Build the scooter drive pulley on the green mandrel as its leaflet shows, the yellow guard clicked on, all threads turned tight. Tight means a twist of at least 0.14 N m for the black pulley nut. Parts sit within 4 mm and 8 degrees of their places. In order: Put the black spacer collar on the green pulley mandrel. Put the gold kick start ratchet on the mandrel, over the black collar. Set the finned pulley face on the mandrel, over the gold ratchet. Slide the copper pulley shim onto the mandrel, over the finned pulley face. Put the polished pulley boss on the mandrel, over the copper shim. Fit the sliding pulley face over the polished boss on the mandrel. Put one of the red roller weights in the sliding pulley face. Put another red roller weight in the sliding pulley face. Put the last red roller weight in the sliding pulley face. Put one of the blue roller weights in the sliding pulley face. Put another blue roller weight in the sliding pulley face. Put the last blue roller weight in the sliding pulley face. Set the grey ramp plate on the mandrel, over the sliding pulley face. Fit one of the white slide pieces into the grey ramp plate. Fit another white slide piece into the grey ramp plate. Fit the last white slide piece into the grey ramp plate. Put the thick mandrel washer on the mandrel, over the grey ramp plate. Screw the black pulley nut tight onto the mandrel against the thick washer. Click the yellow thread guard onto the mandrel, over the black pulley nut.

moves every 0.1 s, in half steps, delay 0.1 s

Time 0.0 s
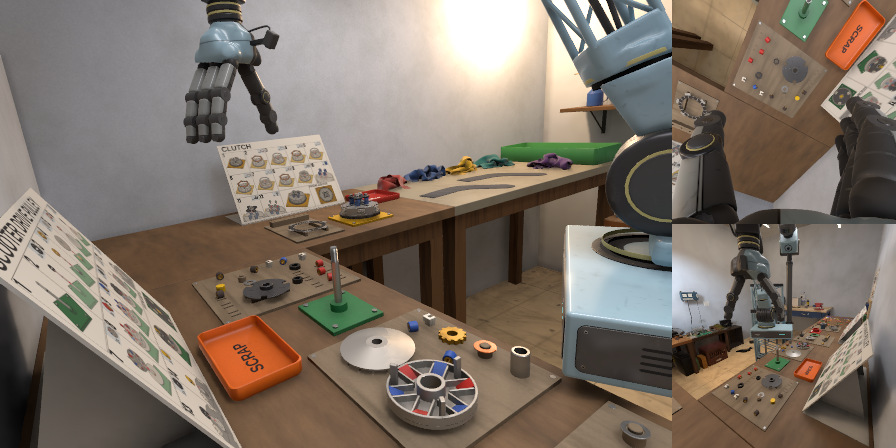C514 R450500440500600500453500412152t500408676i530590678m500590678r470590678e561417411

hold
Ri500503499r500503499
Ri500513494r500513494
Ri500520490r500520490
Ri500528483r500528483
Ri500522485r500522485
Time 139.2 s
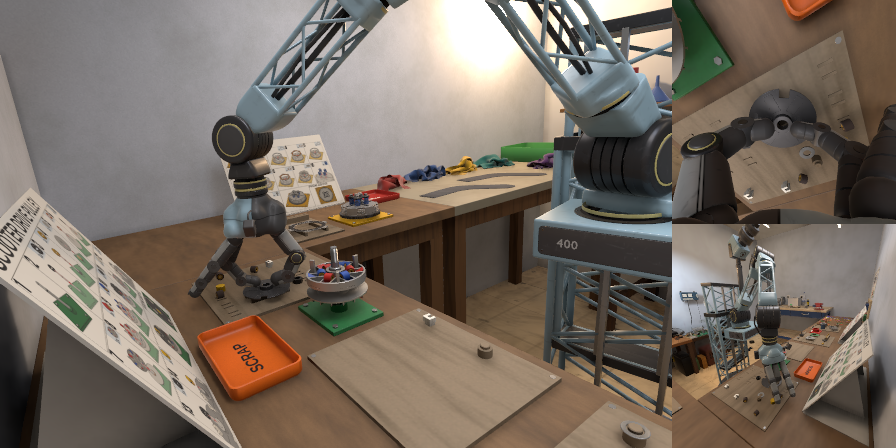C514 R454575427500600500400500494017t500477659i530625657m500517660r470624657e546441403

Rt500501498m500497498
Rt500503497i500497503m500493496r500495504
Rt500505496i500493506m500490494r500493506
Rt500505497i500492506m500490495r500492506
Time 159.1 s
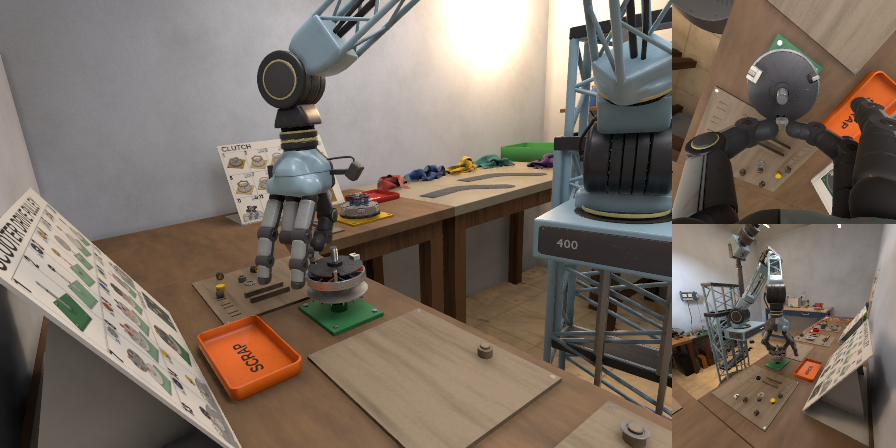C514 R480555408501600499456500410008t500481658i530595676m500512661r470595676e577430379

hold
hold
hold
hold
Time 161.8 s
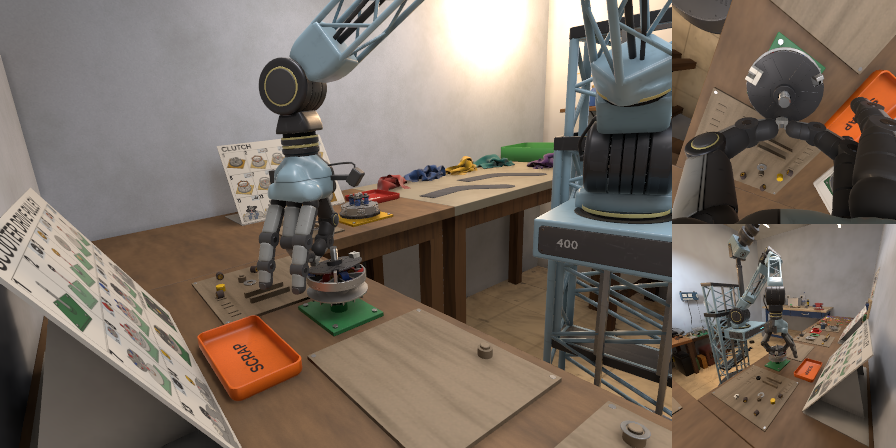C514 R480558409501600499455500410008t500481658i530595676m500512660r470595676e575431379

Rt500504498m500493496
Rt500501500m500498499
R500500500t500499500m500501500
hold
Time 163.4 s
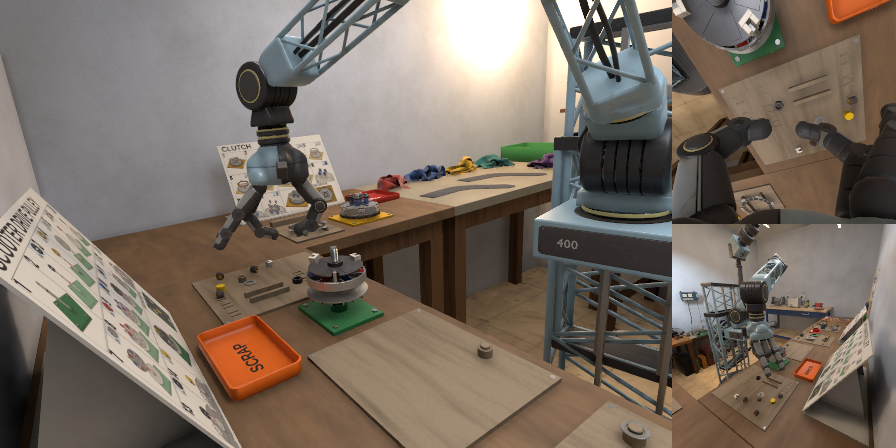C514 R463555438500600499400500495028t500473658i530624658m500525661r470623659e551450376

R458526575500576500500e430562518
R458534575502576502500e430564524
R460540575502576502500e433566528
R463550567500568502500e437566529
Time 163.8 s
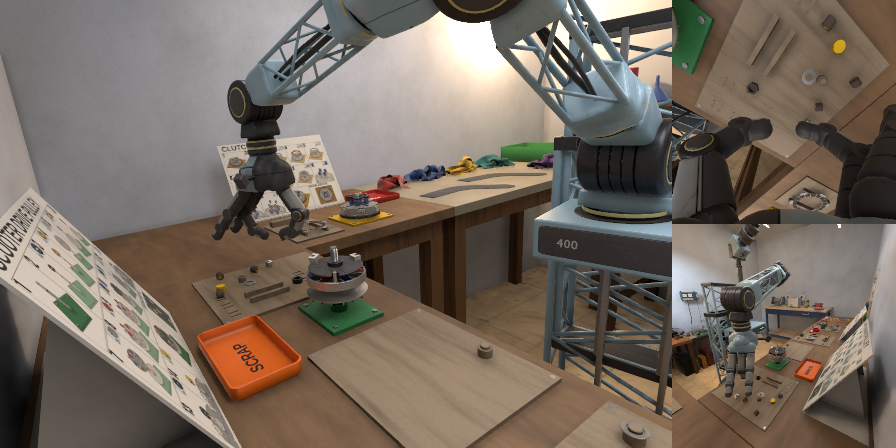C514 R454562454501600500414501550028t500474658i530624657m500525661r470623659e536464381

R468558556500558502500e445562526
R480554536500538502500e460548519
R492544517500518502500
R498524504
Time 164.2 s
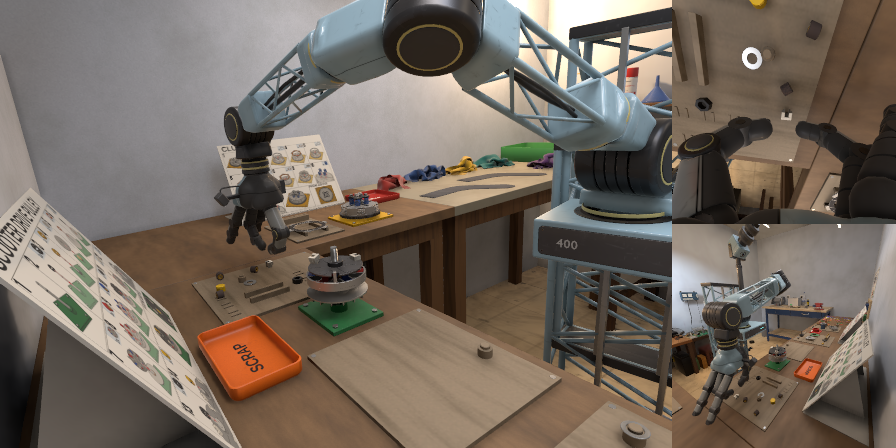C514 R449573465501600499437501578028t500474658i530624657m500525661r470623659e527475386

R500508502
hold
R500500500500500500500
Rt500502500m500498500r500502498
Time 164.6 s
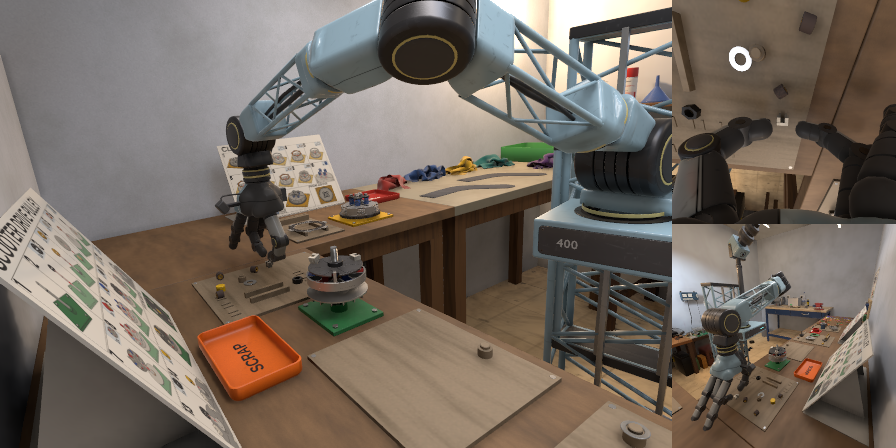C514 R448575465500600499438501578028t500474658i530624657m500525661r470623659e526475386

R500504500t500505500m500494500
R500508500
R500510500t500504500m500494500
R500510500t500503500m500494500
Rt500503500m500494500
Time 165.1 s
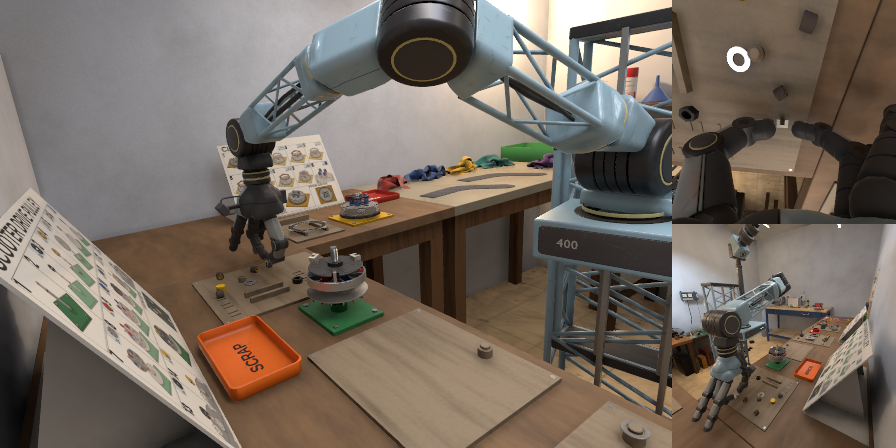C514 R448577465500600499438501578017t500478658i530624657m500518661r470622659e526476386

R500504500t500503499m500494499
Rt500504499m500494499
Rt500504500m500495500
Rt500500499m500498499
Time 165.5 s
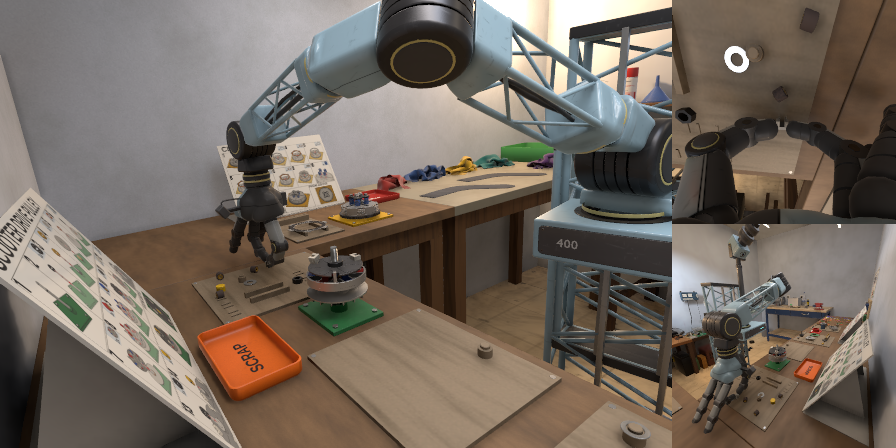C514 R448577465500600499438501578009t500481658i530624657m500513660r470622659e526476386

Rt500502498i500497502m500496497r500501499
Rt500504497i500493506m500493495r500496503
Rt500505497i500492506m500493496r500492506
Rt500506497i500492506m500492496r500492506
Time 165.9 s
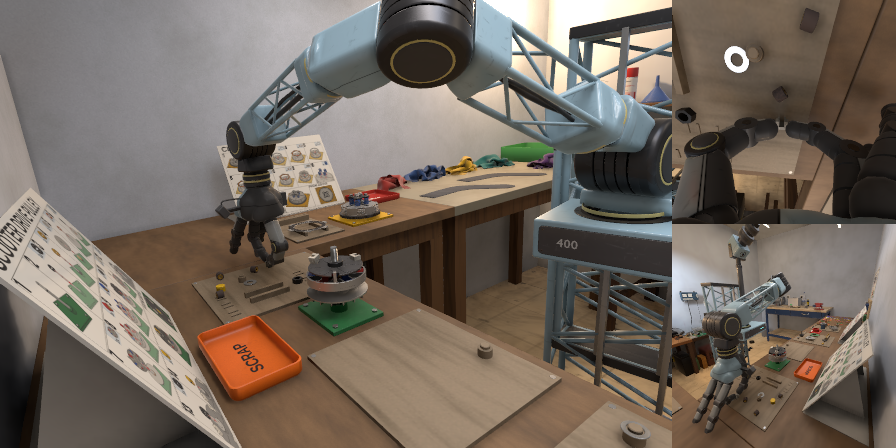C514 R448577465500600499438501578008t500480658i530620661m500512660r470618663e526476386

R502496500i500492506r500495504
R504480496i500492505r500499501
R509458487500496500500i500492505r500500499e517480488
R520436464500486500500i500492505r500499500e537460472
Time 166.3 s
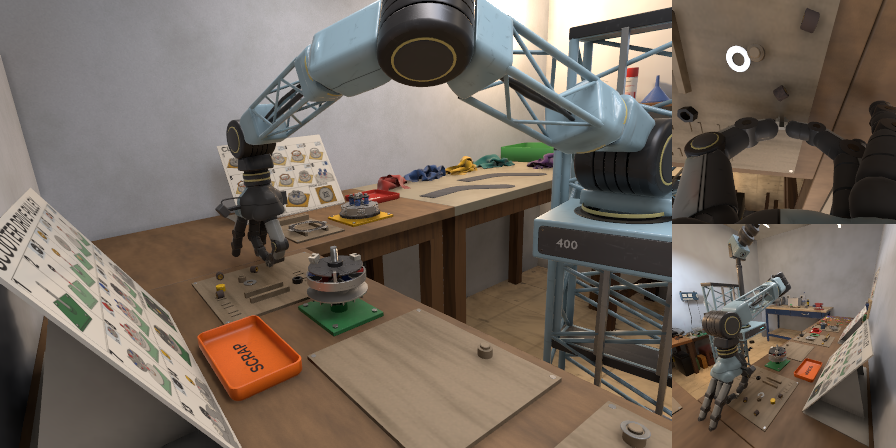C514 R449575464500600499438501578008t500481658i530610668m500512660r470609670e527474385

R533424438500478500500i500492505e560442457
R547422418500470500500i500492505e577434447
R554428407500466500500i500491504e586434444
R557438399500462498500e592436445
